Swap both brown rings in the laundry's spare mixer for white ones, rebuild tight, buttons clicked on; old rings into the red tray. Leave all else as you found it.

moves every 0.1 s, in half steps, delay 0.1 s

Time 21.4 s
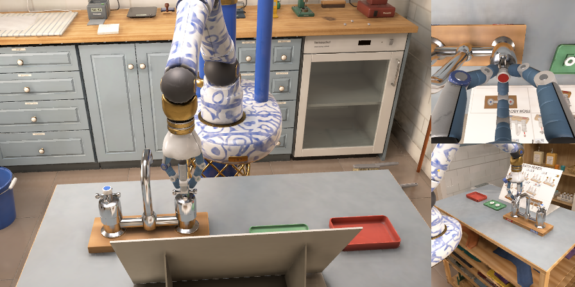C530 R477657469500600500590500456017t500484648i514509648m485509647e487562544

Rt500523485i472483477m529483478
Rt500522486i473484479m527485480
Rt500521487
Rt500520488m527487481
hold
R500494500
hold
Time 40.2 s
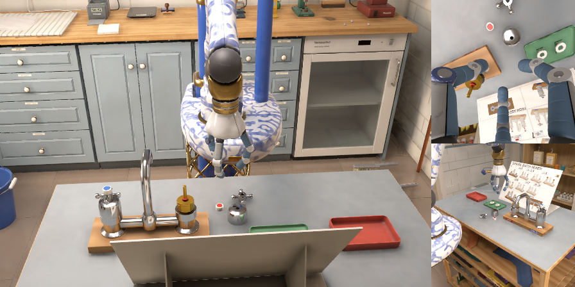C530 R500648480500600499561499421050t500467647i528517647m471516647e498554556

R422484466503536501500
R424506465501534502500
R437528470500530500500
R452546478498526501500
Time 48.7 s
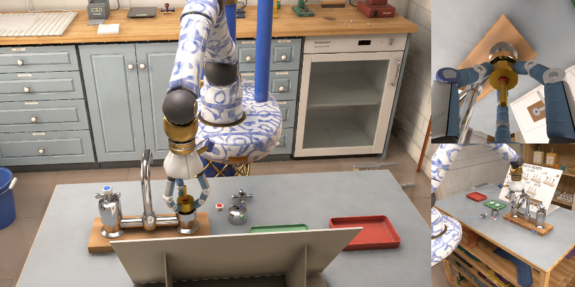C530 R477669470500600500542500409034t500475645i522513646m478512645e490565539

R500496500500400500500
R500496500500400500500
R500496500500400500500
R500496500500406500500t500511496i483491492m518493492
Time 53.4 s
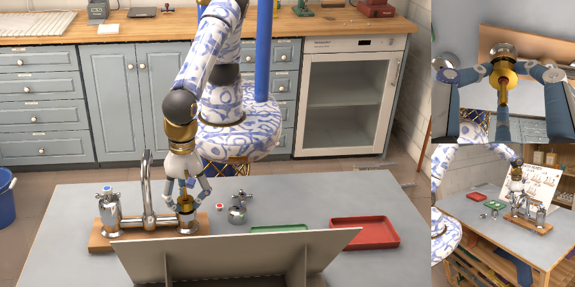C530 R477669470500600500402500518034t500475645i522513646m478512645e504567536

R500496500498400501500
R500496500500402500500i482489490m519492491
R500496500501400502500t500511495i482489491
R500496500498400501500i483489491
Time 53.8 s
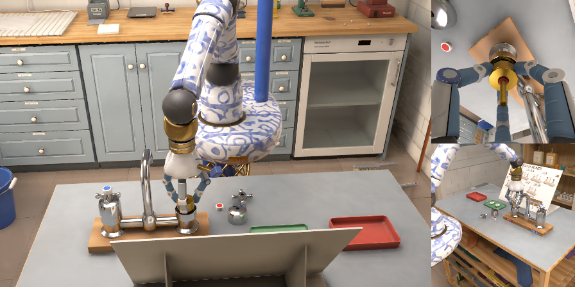C530 R477669470500600500416500445034t500475645i522513646m477512645e499565537

R500496500498400501500
R500496500500402500500t500512495i481489490
R500496500500402500500t500513495i480489490m520491491
R500496500498400501500t500514494i480489489m521491490
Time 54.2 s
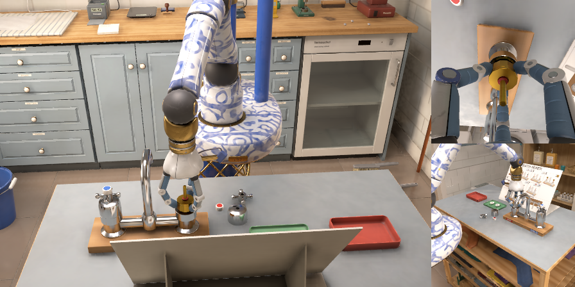C530 R477669470500600500477500403035t500475645i522512646m478512645e494565538

R500496500498400501500
R500496500500400500500m520491490
R500496500500400500500
R500494500498402501500
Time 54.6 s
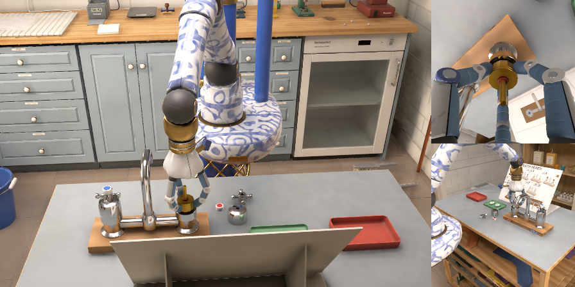C530 R477669470500600500551500414034t500475645i522512646m478512645e489565539

R500494500498400501500
R500496500500400500500
R498496501501402502500
R498494501498424501500t500507498i489494496m510495496
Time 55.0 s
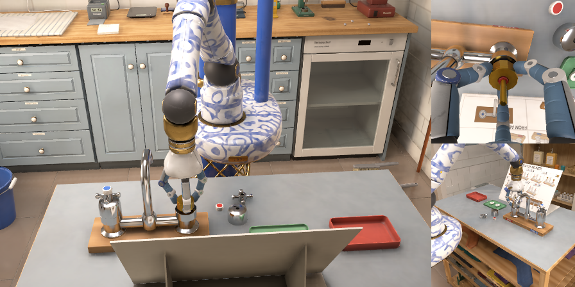C530 R477669470500600500594500465034t500475645i522512646m478512645e484565540

R500494500500466500500t500499500i500499500m500499500
R500496500500516500500i501500500m499500500
R500498500500564500500t500498500i501500500m499501500
R501498502499592498500i500501499
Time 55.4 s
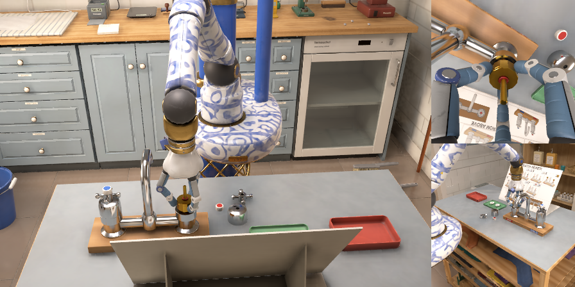C530 R477668469500600500600500501038t500473645i524513647m477513646e482565541

R500500500499600498500
R500500500502600499500
R500500500502600499500t500501500
R500500500500600500500
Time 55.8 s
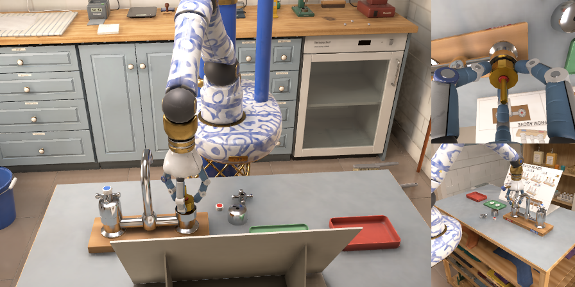C530 R477668470500600500575500434040t500472645i525514646m476514646e487565540

R501498502500600500500
R501498502499600498500
R502500499499598498500t500501499
R500500500502598499500
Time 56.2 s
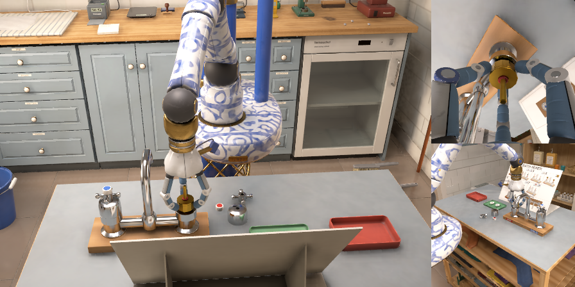C530 R477668470500600500517500401040t500473646i525514646m476514646e492564539

R500500500502600499500
R502500499499600498500m500499499
R500500500499600498500
R500500500500600500500e531506494
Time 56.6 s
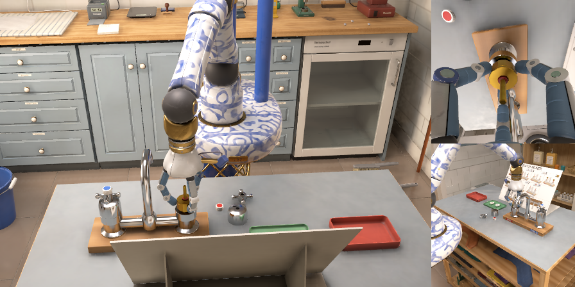C530 R477668470500600500436500423040t500473645i525514646m475514646e497565538

R500500500502600499500
R502500499502598499500
R500500500500600500500
R500500500500600500500m501500500
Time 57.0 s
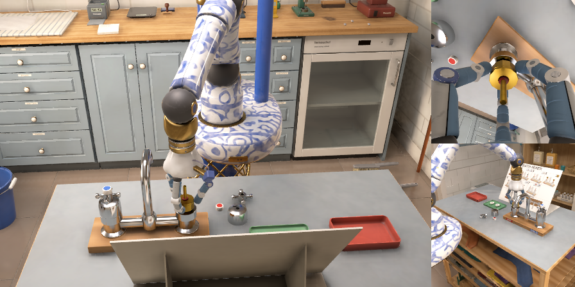C530 R477668470500600500401500489040t500473645i525514646m475514645e503566536

R501500502500600500500
R500500500500598500500
R502500499502598499500
R502500499502580499500t500496502i498499501m502499501
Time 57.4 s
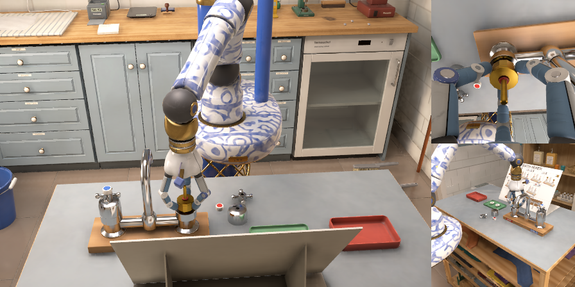C530 R477668470500600500420500560040t500473645i525514646m476514645e508568535

R500500500500544500500t500508498i486493495m513493496
R501500502498516501500t500520491i472484484m526485485
Rt500529485i463480474m535480475
R500498500500500500500t500524488i467483478m530483479
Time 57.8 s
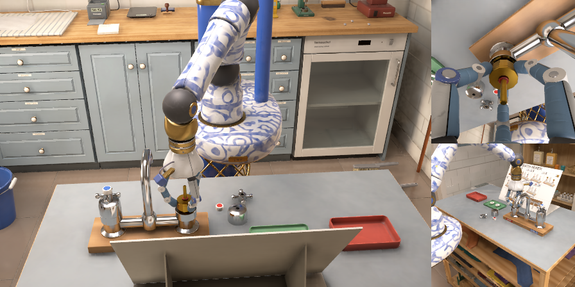C530 R477668470500600500450500587035t500475645i523512646m479512645e511569534

Rt500521490i469484481m528484482
Rt500519491i471485483m526485484
R500498500500476500500t500518492i472486484m525485485
R500498500500436500500i473487484m524486486
R500498500500408500500t500517492i473486485
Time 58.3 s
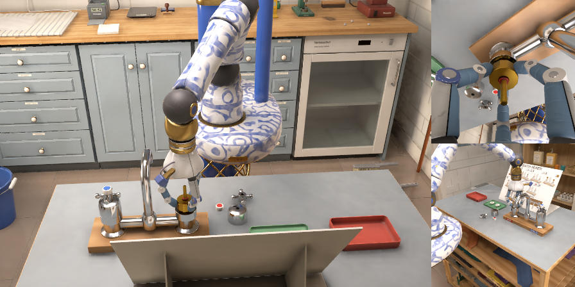C530 R477668470500600500448500585034t500475644i523512645m479512645e510569535

R500498500498400501500i474486485m524487486
R500496500498398501500
R500496500500398500500
R500496500500398500500
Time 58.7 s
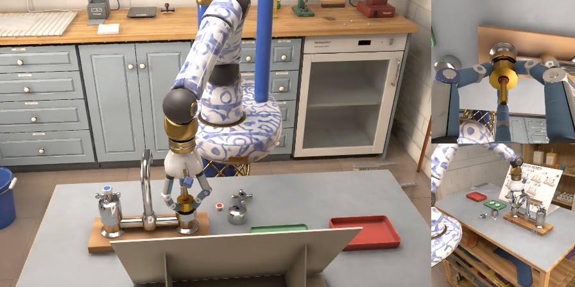C530 R477668470500600500406500534034t500475644i522512645m478512645e505567536

R500496500498398501500
R500496500498398501500
R500496500500400500500
R500496500500400500500
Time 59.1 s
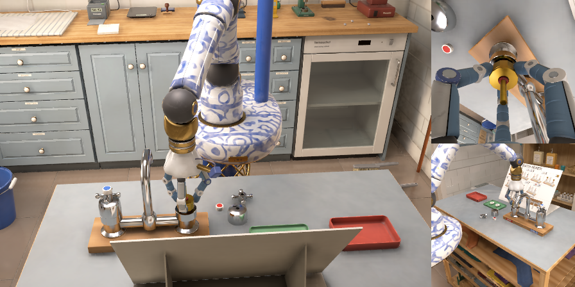C530 R477668470500600500410500457034t500475644i522512645m478512645e499565538

R500496500498400501500t500517493i475486486m525488487
R500496500498398501500
R500496500500398500500
R500496500500400500500t500516493i476486486m525489486
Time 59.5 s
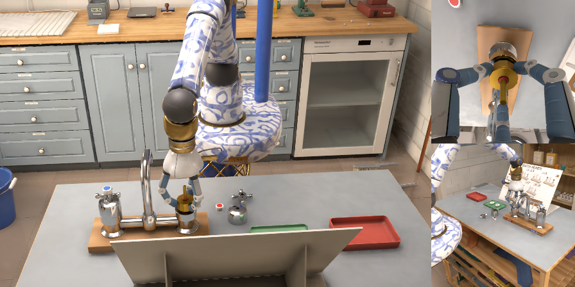C530 R477668470500600500475500403034t500475645i522512645m478512645e494565539

R500496500498400501500i477487487m524489487
R500496500498398501500t500515493m524490487
R500496500500398500500m523490488
R500496500500398500500
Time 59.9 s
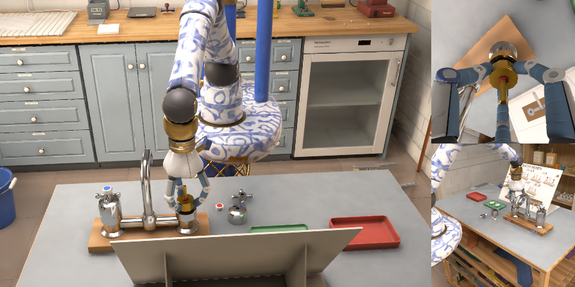C530 R477668470500600500541500409034t500475645i522512645m478512645e489565540

R500496500498398501500
R500496500498398501500
R500496500501400502500
R498496501501424502500t500508497i488494495m512495495
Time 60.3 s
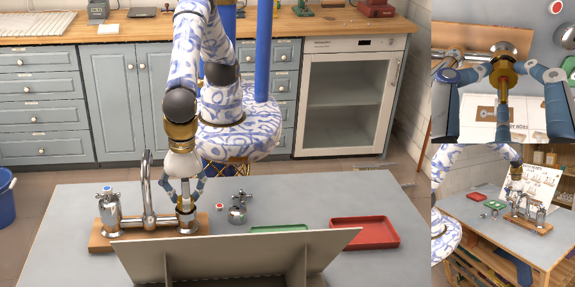C530 R477668470500600500596500473034t500475645i523512645m478512645e484565541

R498496501500466500500t500499500i500499500m501500500
R501496502499518498500i501500500m499500500
R501498502499570498500t500498500i501500500m499500500
R500500500500600500500
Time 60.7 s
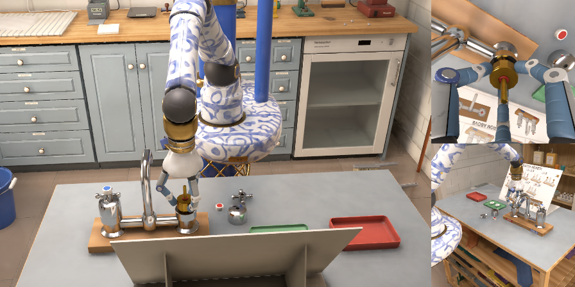C530 R477668469500600500600500500038t500474645i524513646m477514646e482565541

R500500500502608499500
R500500500501608497500
R500500500499608498500
R500498500500608500500i499500499
